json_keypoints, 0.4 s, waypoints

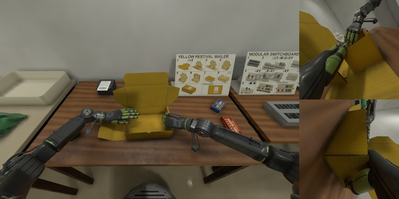R 474 -110 29, 71 11 -70, -2 99 13, 6, tips 10 34 124, 21 54 123, 3 54 126, -12 59 121, -28 60 110. L 461 136 6, 1 -58 -81, -15 80 -58, 29, tips 54 -105 75, 27 -143 97, 4 -154 102, -18 -144 98, -40 -122 86. Base. Head 0 45. Camera 99 -1 585, 71 0 -71, 0 -100 0
{"right": {"points": [388.9, -122.9, 113.0, 474.0, -122.6, 27.5, 473.5, -97.3, 30.9], "thumb": [9.8, 33.7, 123.7], "index": [20.6, 54.0, 123.1], "middle": [3.5, 54.5, 125.8], "ring": [-12.3, 59.4, 120.8], "little": [-28.1, 59.8, 109.5]}, "left": {"points": [460.6, 206.4, 103.9, 457.7, 156.0, -7.7, 465.1, 116.7, 20.6], "thumb": [53.8, -104.6, 74.5], "index": [26.6, -143.5, 96.8], "middle": [4.4, -153.6, 102.2], "ring": [-17.6, -144.5, 97.8], "little": [-40.3, -121.7, 85.7]}, "base": [0.0, 0.0, 0.000], "head": [-0.001, 0.785]}

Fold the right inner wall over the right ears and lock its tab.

{"right": {"points": [381.3, -116.2, 95.6, 468.3, -112.9, 12.4, 467.7, -93.0, 15.0], "thumb": [16.4, 48.5, 119.2], "index": [20.6, 53.7, 123.0], "middle": [4.1, 48.7, 123.1], "little": [-27.3, 58.5, 109.2]}, "left": {"points": [431.2, 205.9, 110.3, 428.8, 156.9, -2.1, 441.4, 116.9, 26.5], "thumb": [56.1, -103.6, 75.0], "index": [27.0, -143.2, 97.2], "middle": [4.2, -153.1, 102.6], "ring": [-17.7, -144.5, 97.9], "little": [-41.3, -117.7, 90.7]}, "base": [0.0, -0.1, 0.000]}
